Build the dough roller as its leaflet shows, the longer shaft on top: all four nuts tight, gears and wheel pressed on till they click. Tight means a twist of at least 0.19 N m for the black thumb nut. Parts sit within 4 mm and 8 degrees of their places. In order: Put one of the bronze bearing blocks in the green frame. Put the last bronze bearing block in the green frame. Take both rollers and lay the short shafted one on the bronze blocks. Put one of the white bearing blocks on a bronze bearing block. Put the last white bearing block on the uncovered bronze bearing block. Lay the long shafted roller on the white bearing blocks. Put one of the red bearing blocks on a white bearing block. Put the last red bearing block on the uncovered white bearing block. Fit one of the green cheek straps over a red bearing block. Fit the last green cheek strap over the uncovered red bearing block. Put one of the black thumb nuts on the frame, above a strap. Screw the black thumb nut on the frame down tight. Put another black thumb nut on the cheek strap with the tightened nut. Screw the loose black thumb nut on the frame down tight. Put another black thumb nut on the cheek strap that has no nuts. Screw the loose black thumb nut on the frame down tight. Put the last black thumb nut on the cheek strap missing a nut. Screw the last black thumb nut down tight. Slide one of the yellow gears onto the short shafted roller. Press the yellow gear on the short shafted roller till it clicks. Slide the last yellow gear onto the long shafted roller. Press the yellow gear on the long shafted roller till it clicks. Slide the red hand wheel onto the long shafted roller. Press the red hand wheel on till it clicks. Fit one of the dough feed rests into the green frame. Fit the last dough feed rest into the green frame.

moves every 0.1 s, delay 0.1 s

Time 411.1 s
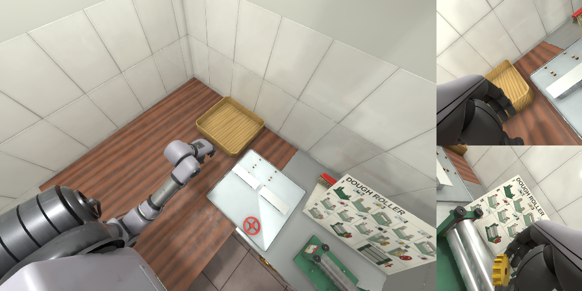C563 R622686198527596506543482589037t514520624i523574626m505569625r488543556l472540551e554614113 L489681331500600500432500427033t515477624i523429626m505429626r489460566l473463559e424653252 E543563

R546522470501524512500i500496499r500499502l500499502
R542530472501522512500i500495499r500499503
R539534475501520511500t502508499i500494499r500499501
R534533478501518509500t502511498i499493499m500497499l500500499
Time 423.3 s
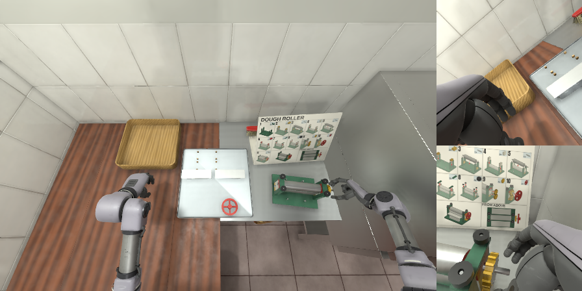C563 R638708299453588505525508597045t515516625i523577626m505576626r489540566l473537560e618626213 L425680296500600500500500400033t515477624i523429626m505429626r489460566l473463559e433652194 E500563

R499500499499501498500t500511500m500489500
R499500500499502497500t500506500i499493500m500494500
R499500500499502497500t500504500i500495500m500496500
R499500499500502498500t500502499i500496499m500498499
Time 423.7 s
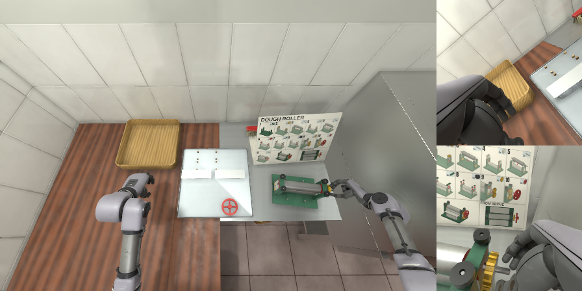C563 R638708299456590505528508596024t515527625i522567626m505565626r489540566l473537560e618626210 L426680296500600500500500400033t515477624i523429626m505429626r489460566l473463559e433652194 E500563

R499500500500501498500t501511497i499493498m500494498r500500499l500500498
R499500500499501497500t500500499i500499500m500499500r500500501l500501500
R499500499499502497500t500500501m500501500
R499500499500502498500m500503501r500500501l500500501
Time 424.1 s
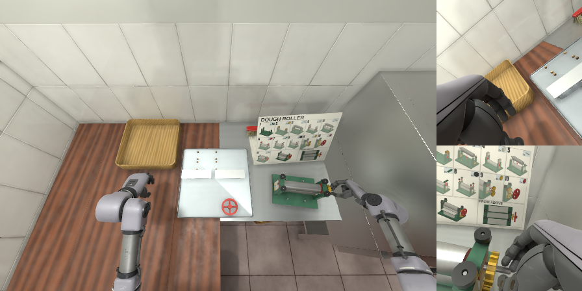C563 R637708298460591505530508595014t516532623i522562625m505561625r489540566l473538559e618626208 L425680296500600500500500400033t515477624i523429626m505429626r489460566l473463559e433652194 E500563

R498500500500501498500i500501500
R497500500499501498500
R494501500499501498500
R492501501
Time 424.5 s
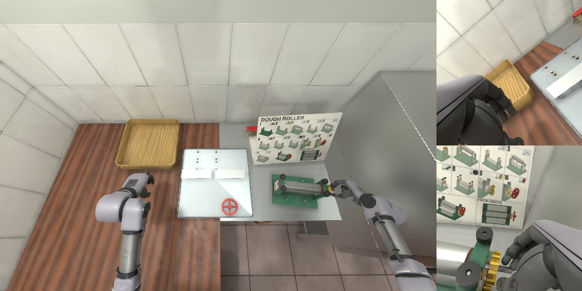C563 R637708298463593505532508594018t515530625i522564625m505564625r489540566l473538560e617627206 L426680296500600500500500400033t515477624i523429626m505429626r489460566l473463559e433652194 E500563

R490501501
R489501501t500499500
R487502502
R485503502t501498500
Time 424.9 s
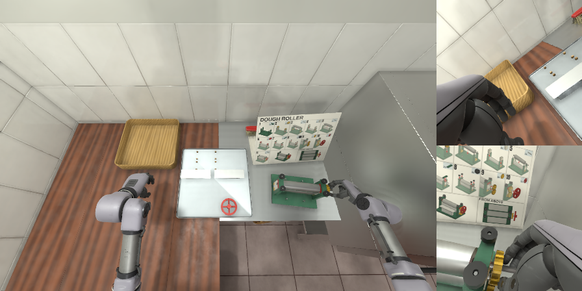C563 R635708298464593505533508594018t513532624i522565626m505564625r489540566l473538560e615628204 L426681296500600500500500400033t515477624i523429626m505429626r489460566l473463559e433652194 E500563

R485503502t503497500
R485504502
Rt503496501
Rt504496501i500498499
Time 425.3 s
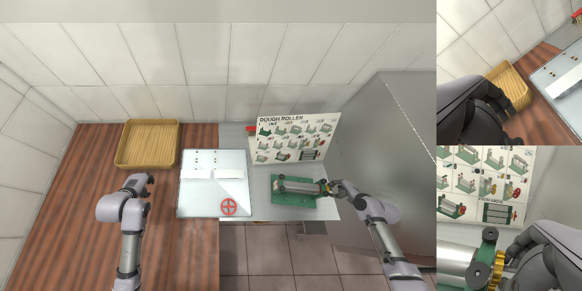C563 R634708298465594505533507594018t513531624i522565626m505564626r489540566l473538560e615629204 L426681296500600500500500400033t515477624i523429626m505429626r489460566l473463559e433652194 E500563

Rt504496501
Rt505496501
Rt505495501i500497500
R484503503
Rt503500500i500499500m500498499
R485503502t502506499i500497499m500496498r500500498l500500498
R490503502t502509498i500496499m500495498r500500497
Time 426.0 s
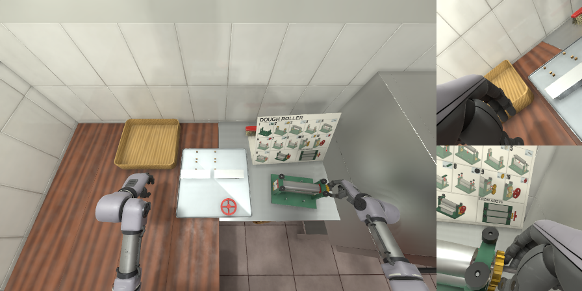C563 R634708298466594505533508594018t514531624i522565625m505564625r489540566l473538560e615629204 L426681296500600500500500400033t515477624i523429626m505429626r489460566l473463559e433652194 E500563

R497500501t502509498m500494498l500500497
R504491500500499500500r500500497
R510481500500499496500t502507499m500495499r500500497l500500498
R511475499499499493500t501500501m500496499l500500498
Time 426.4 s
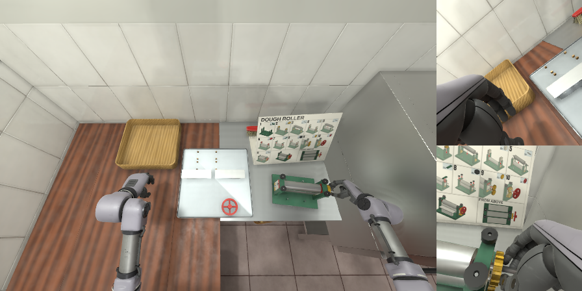C563 R635707298465593505533508594010t515538622i522563625m505563625r489540563l473538557e617627204 L425680296500600500500500400033t515477624i523429626m505429626r489460566l473463559e433652194 E500563

R507476498499500493500t500490503i500503501m500504501r500500504l500500503
R501486500l500500504
hold
R500499500
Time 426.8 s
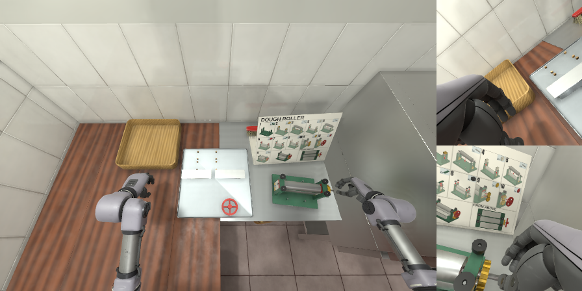C563 R639698298473596504534506594015t515533624i522563625m505562625r489540565l473537558e622621200 L426680296500600500500500400033t515477624i523429626m505429626r489460566l473463559e433652194 E500563

Rt500499500
R500500500
R499499500t500499500m500501500
R492494498501497497500t500495500i500504500m500504500
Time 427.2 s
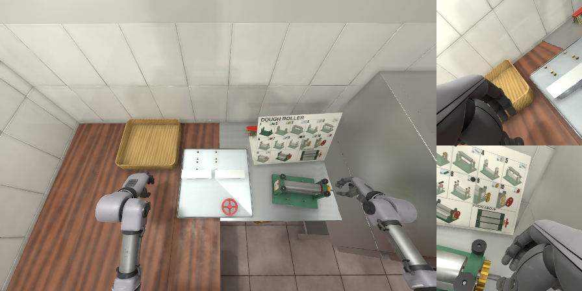C563 R639698298473596504533506594019t515530625i522564625m505564625r489540566l473538560e622620200 L426680296500600500500500400033t515477624i523429626m505429626r489460566l473463559e433652194 E500563

R483488496502492494500t500492500i501507500m500508500
R468485492504485490500t500490500i501510500m500510500
R453484490507479486500t500489500i501511500m500511500
R442490487508476484500t500489500i501511500m500511500
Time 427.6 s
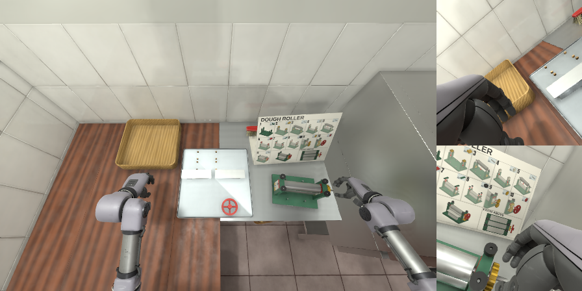C563 R632693296481598505522500598033t515523625i523570625m505571625r489540566l473538560e624617195 L426680296500600500500500400033t515477624i523429626m505429626r489460566l473463559e433652194 E500563

R435495485509473482500t500488500i501511500m500511500
R433499484509471481500t500488500i501511500m500511500
R436500485509471481500t500488500i501511500m500511500
R436501485509471481500t500488500i501511500m500511500
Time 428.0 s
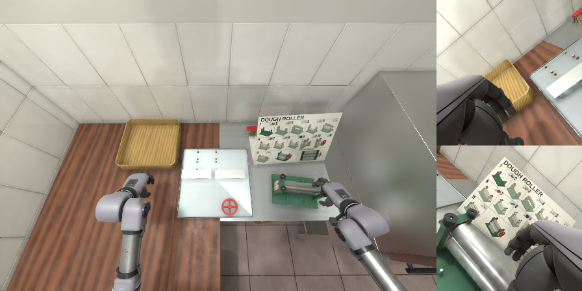C563 R606690291504599514481487597060t515509625i524584626m505585625r489540566l473538560e614624182 L425680296500600500500500400033t515477624i523429626m505429626r489460566l473463559e433653194 E500563

R436503484508472481500t500488500i501511500m500512500
R440509485507473482500i501509500m500509500
R444517487507475484500
R455529490506480488500
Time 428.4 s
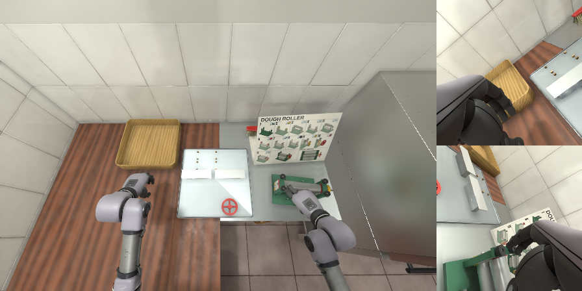C563 R580692285523592532440487579089t515494625i525599626m505599625r489540566l473538560e585640171 L425680296500600500500500400033t515477624i523429626m505429626r489460566l473463559e433653194 E500563

R464539491505484490500
R476535494503488493500
R485525497502493496500
R494513499
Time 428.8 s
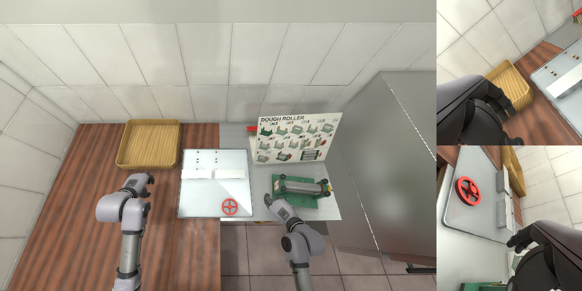C563 R564705281528584546421494561092t515494625i525601626m505600625r489540566l473538560e561645169 L425680296500600500500500400033t515477624i523429626m505429626r489460566l473463559e433653194 E500563

R498504499500499500500
hold
hold
B500501501
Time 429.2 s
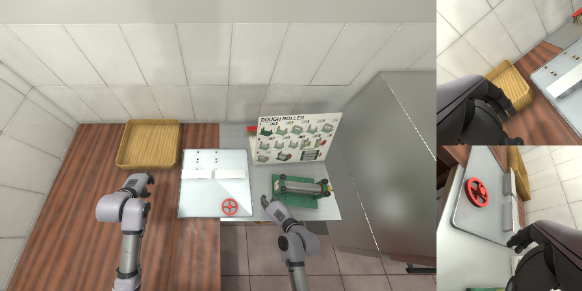C563 R563708281528583547419494558092t515494625i525601626m505600625r489540566l473538560e559645170 L426680296500600500500500400033t515477624i523429626m505429626r489460566l473463559e433652194 E500563

B498507510
B494518527
B489529544
B485537557
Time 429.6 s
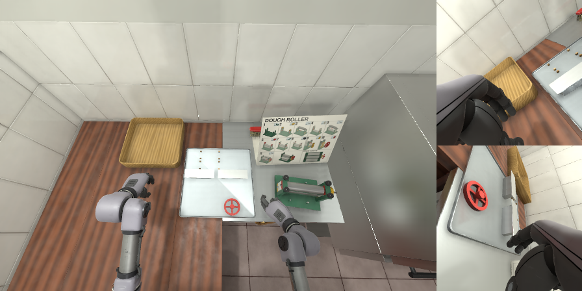C563 R561709278528584548418494557092t515494625i525601626m505600625r489540566l473538560e559646166 L424681291500600500501500400033t515477624i523429626m505429626r489460566l473463559e432653189 E500563

B484541562
B485539559
B487532549
R501500500 B491522534
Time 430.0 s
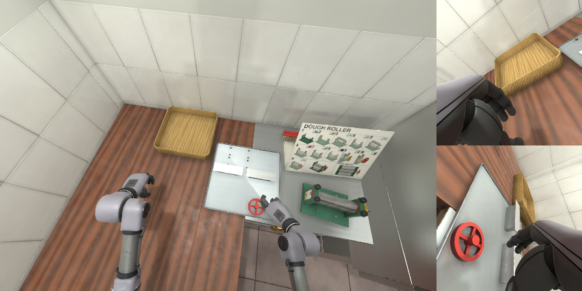C563 R556707275527584548418494556092t515494625i525601626m505600625r489540566l473538560e556644164 L419679286500600500503500400033t515477624i523429626m505429626r489460566l473463559e429651185 E500563

B496510516
hold
hold
hold
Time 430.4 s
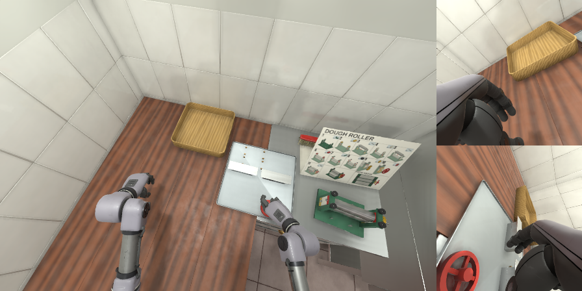C562 R566708281528584547419494559092t515494625i525601626m505600625r489540566l473538560e562645170 L429681296500600500500500400033t515477624i523429626m505429626r489460566l473463559e436653194 E500563

hold
hold
R500509500
R499520500
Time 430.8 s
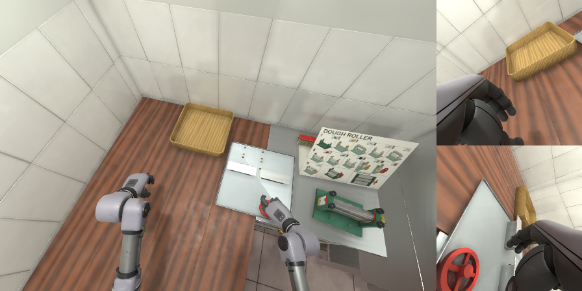C563 R568703278528584547419494558092t515494625i525601626m505600625r489540566l473538560e565640166 L431675292500600500500500400033t515477624i523429626m505429626r489460566l473463559e438648190 E500563

R499532499
R499540499
R499538499
R499527500
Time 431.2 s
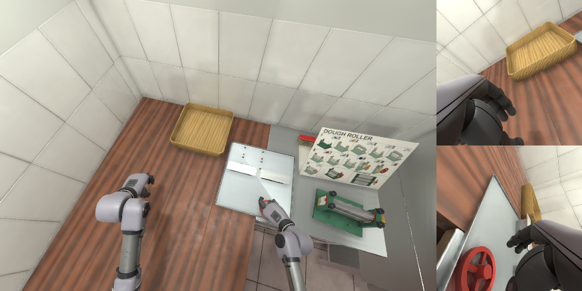C563 R567716277528584547419494558092t515494625i525601626m505600625r489540566l473538560e564642170 L431675292500600500500500400033t515477624i523429626m505429626r489460566l473463559e439648190 E500563

R500517499
R500510499
R500504500
hold
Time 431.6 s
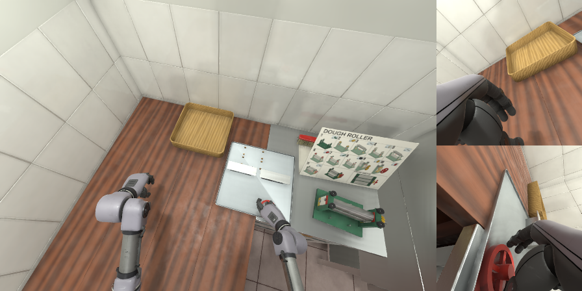C563 R567725277528584547419494558092t515494625i525601626m505600625r489540566l473538560e564643173 L431675292500600500500500400033t515477624i523429626m505429626r489460566l473463559e439648190 E500563

R500500500
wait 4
R501500500
hold
hold
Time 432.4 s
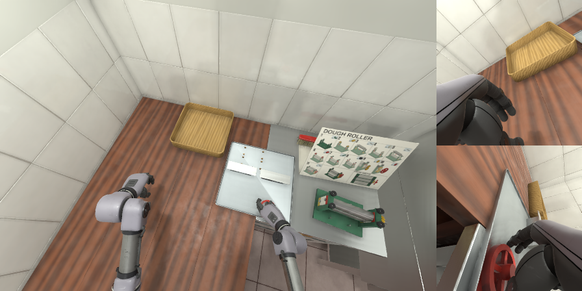C563 R567725277528584547419494558092t515494625i525601626m505600625r489540566l473538560e564643174 L430675292500600500500500400033t515477624i523429626m505429626r489460566l473463559e438648190 E500563

hold
Rt500502500i500497500m500496500
Rt500505500i500496500m500495500
Rt500503500i500496500m500495500
Rt500503500i500496500m500495500
Rt500503500i500496500m500496500
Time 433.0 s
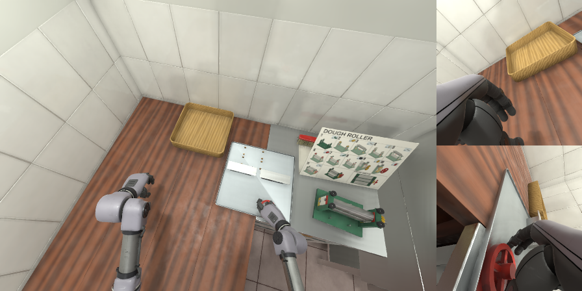C563 R567725277528584547419494558084t515497625i525597626m505596625r489540566l473538560e564643174 L431675292500600500500500400033t515477624i523429626m505429626r489460566l473463559e438648190 E500563

Ri500496500
Rt500503500
R500500500t500499500i500501500
Rt501511501i500495501m500494500r500500499l500500499
Rt501524500i499488501m500488499r500500497l500500497
Rt502533498i499483500m500484498
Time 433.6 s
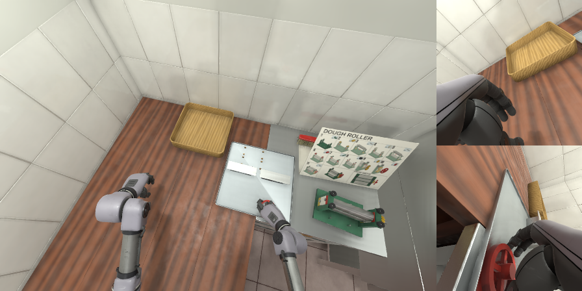C563 R567725277528584547419494558077t515500625i525594626m505591625r489540566l473538559e564643174 L431675292500600500500500400033t515477624i523429626m505429626r489460566l473463559e438648190 E500563

Rt502529498i499483500m500488498r500500497
Rt502524499i499484500r500500497l500500498
Rt502516500i499489500m500492499l500500498
Rt502515500i499490500m500493499r500500497l500500498
Rt502515500r500501497l500500498
Rt502514501i499491501m500495500l500501498
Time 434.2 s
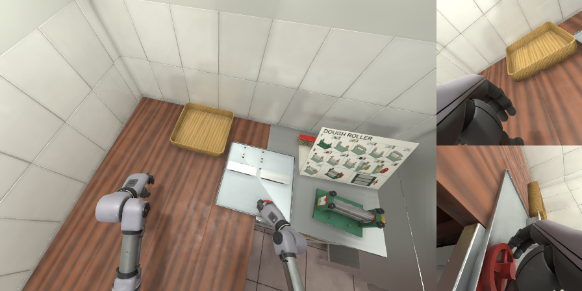C563 R567725277528584547419494558073t514502625i525593625m505588625r489540560l473538555e564643174 L431675292500600500500500400033t515477624i523429626m505429626r489460566l473463559e438648190 E500563

Rt502512501i499493501m500496500r500501497l500501498
R500498500500501500500t501509501i500494501m500497500r500501498l500501498
R501494501499501501500i499493501
R507487505498503502500t501515500i499489500m500494499r500501499l500501499
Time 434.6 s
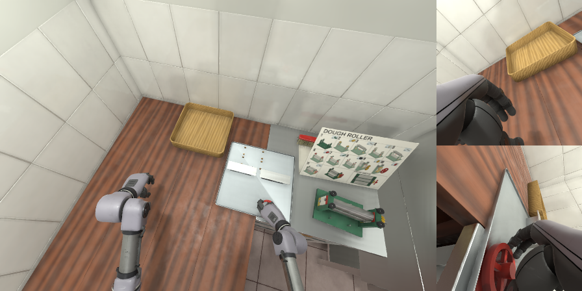C563 R567724277528584547419494559073t515502625i525593626m505588625r488542557l473539552e564643173 L430675292500600500500500400033t515477624i523429626m505429626r489460566l473463559e438648190 E500563

R516480511497507504500t501518499i499488500m500493499
R525473518496512507500t501520499i499488500m500492499l500501499
R535469525494516510500t501518500i499489501m500493500r500501500
R541468529493519511500t501512501i499492501m500496500
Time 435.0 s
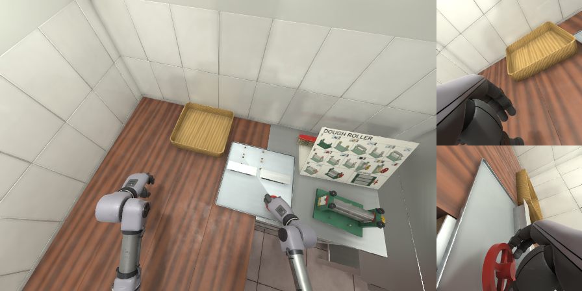C563 R575715283526588538428491569073t514502625i525593625m505587625r488542556l472540551e569643174 L430675292500600500500500400033t515477624i523429626m505429626r489460566l473463559e438648190 E500563

R543467530492520512500t501508501i500494501m500498500
R542468529492520512500t501505500i500495500m500499499
R543467530492521512500t501505500i500496500
R544467531492521512500t501507501i500494501
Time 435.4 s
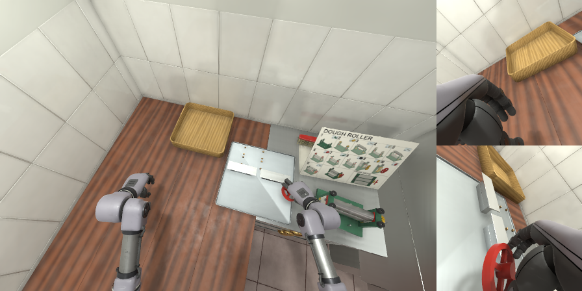C563 R594701295518596521453490588074t515501625i525593625m505587625r488543556l472540551e587642184 L431675292500600500500500400033t515477624i523429626m505429626r489460566l473463559e438648190 E500563

R543468530492520512500t501506501i500495501
R542469528492519511500t501504500i500496500m500501500r500499501l500500501
R540470527493519511500t501506500i500495500m500500501r500499502l500500502
R534475523494516509500t500511500i499493500m500496500
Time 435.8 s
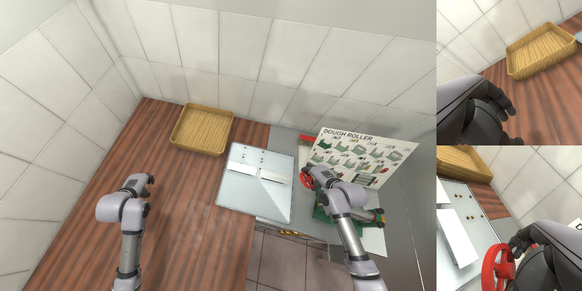C563 R612688307505600505483496598074t515501625i525593625m505588625r488543557l472540551e605636199 L430675292500600500500500400033t515477624i523429626m505429626r489460566l473463559e438648190 E500563

R523483515496511506500r500499500l500500501
R513490508498506503500t500509501r500500499l500500499
R505496503t501507501m500497500
Rt501505501i500495501m500498500
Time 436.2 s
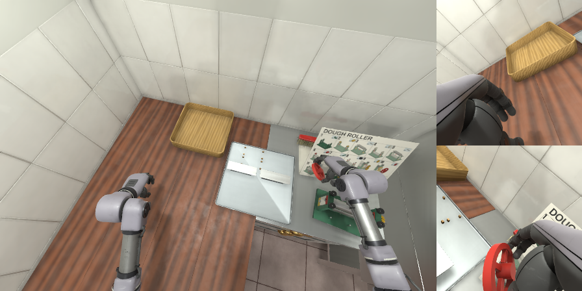C563 R620681313497600500497500600073t514502625i525593625m505587625r488542557l472540552e613630208 L431675292500600500500500400033t515477624i523429626m505429626r489460566l473463559e438648190 E500563

R499501500500500500500t501504500m500499500r500500502l500499501
Rt501504500i500496500r500499503l500499502
Rt501507500i500494500 B501498496
Ri500495500 B505493486
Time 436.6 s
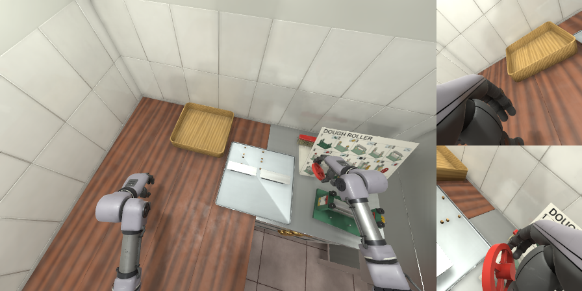C563 R620681313497600499497500600074t515501624i525593625m505587625r488542559l473539553e613630208 L431675292500600500500500400033t515477624i523429626m505429626r489460566l473463559e438648190 E500563

Rt501505501 B509485472
Ri500496501l500500501 B513478459
Rt500503501m500501500r500500501l500500502 B517472447
Rt500503500r500500502 B520466436
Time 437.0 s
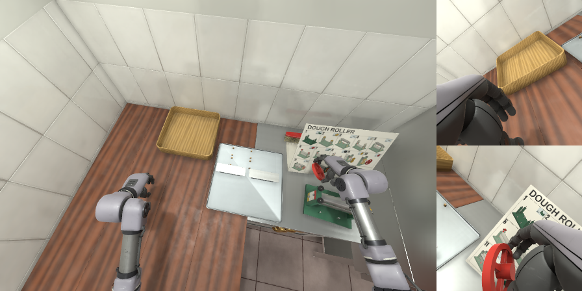C563 R620686311497600500500500600074t515501625i525593625m505587625r488541560l473539554e608635208 L429680295500600500498500400033t515477624i523429626m505429626r489460566l473463559e433652191 E500563

Rt500505500m500499500l500499502 B522463431
Rt500510500i500494500m500497500l500499500 B522462428
Rt501514500i500492500m500495499r500500498l500500498 B522462428
Rt501510500i500493500m500497499 B521463431
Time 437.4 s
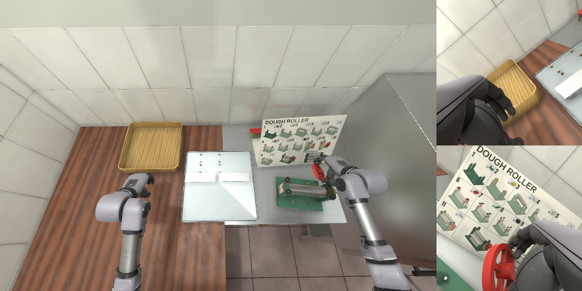C562 R621690310497600500500500600073t514501624i525592625m505587625r488541561l473538556e608639207 L431684295500600500497500400033t515477624i523429626m505429626r489460566l473463559e434656190 E500563

Rt501507501i500494501m500498500r500501497l500501498 B520466437
Rt501505501i500495501 B516473448
Rt501504501i500496500m500499500 B512480460
Rr500499501l500500501 B509486472
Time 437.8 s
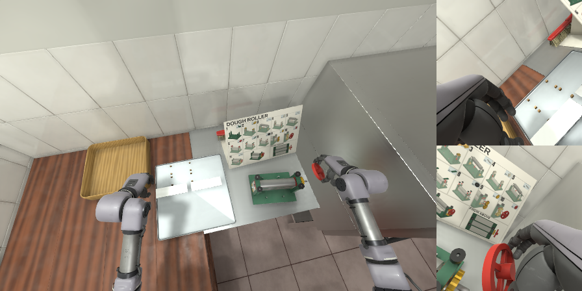C563 R621684313496600500499500600074t514501624i525592626m505587625r488542558l473539553e611633209 L431678296500600499498499400033t515477624i523429626m505429626r489460566l473463559e436651192 E500563

Rr500499502l500499502 B504493487
Rt500504500i500497500m500501500r500499503
Rt500503500l500499502
Rr500499502
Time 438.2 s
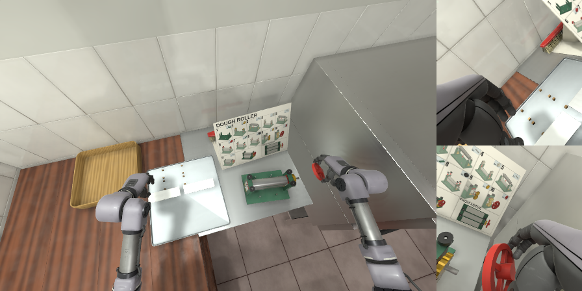C563 R615686314497600499497500600074t515500624i525593625m505587625r488541561l473538555e608635209 L425680293500600499500499400033t515477624i523429626m505429626r489460566l473463559e433652192 E500563

Rr500499502l500500502
hold
Rt500502500
Rr500500501l500500501
hold
Ri500498500r500500501
hold
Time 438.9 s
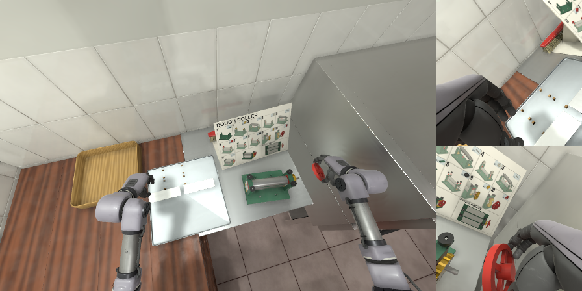C563 R615685314497600500497500600075t514499624i525592625m505587625r489540564l473538558e608635209 L426680293500600500500500400033t515477624i523429626m505429626r489460566l473463559e433652192 E500563

R499504500
R498510500
R496517500
R496522499
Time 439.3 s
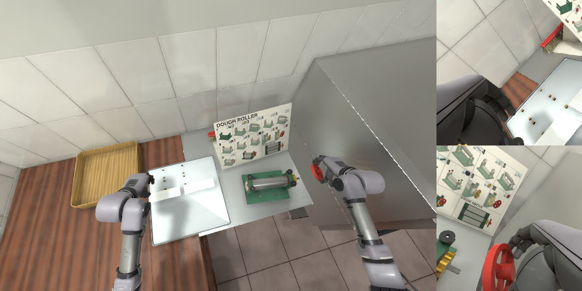C563 R615688314497600500497500600075t514500624i525592625m505587625r489540564l473538558e607636210 L426680293500600500500500400033t515477624i523429626m505429626r489460566l473463559e433652192 E500563

R496525499
R495526500
R495526500
R495526499
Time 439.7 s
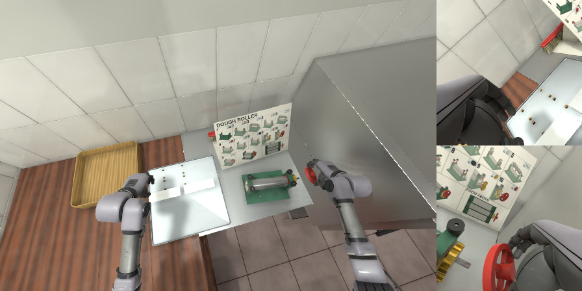C563 R613699314496600499497500600075t514500624i525593625m505587625r489540564l473538558e600640211 L425680293500600500500500400033t515477624i523429626m505429626r489460566l473463559e433652192 E500563

R495524499
R495521499
R495516500
R494512499500501500500
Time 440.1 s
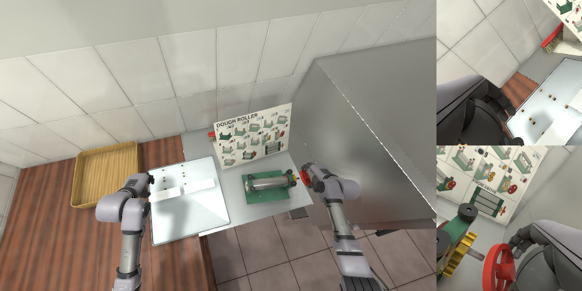C563 R611709313497600499497501600075t514500624i525593625m505587625r489540564l473538558e594644213 L426680293500600500500500400033t515477624i523429626m505429626r489460566l473463559e433652192 E500563

R493509499
R493508499
R493507499
R493505500
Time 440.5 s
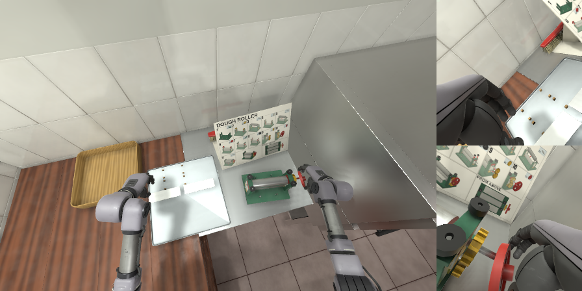C563 R608713313496600499498501600075t514500624i525593625m505587625r489540564l473538558e590645213 L426680293500600500500500400033t515477624i523429626m505429626r489460566l473463559e433652192 E500563

R497502500
R503497500
R509489501
R513482502
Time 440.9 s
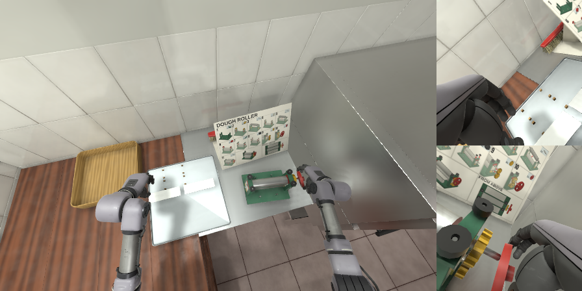C563 R607713313497600499498500600075t514500624i525593625m505587625r489540564l473538558e589646213 L426680293500600500500500400033t515477624i523429626m505429626r489460566l473463559e433652192 E500563

R513481502
R509484501
R504490500
hold
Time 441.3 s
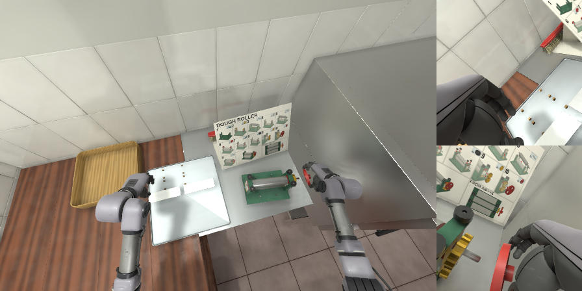C563 R612706314497600500498500600075t514500624i525593625m505587625r489540564l473538558e595643212 L426680293500600500500500400033t515477624i523429626m505429626r489460566l473463559e433652192 E500563

hold
hold
hold
R499500500499500503500
R498501500499500508500
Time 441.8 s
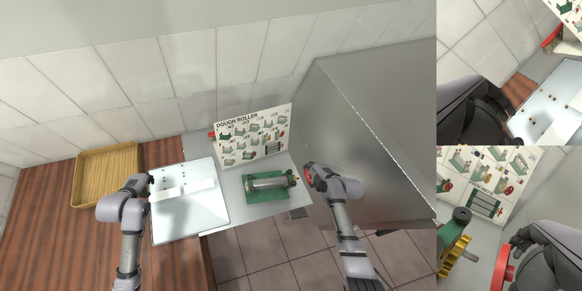C563 R612706314496600499498501600075t514500624i525593625m505587625r489540564l473538558e596643212 L426680293500600500500500400033t515477624i523429626m505429626r489460566l473463559e433652192 E500563

R497501500498500513500
R496502499497500517500
R495503499497500520500
R495503500497500520500
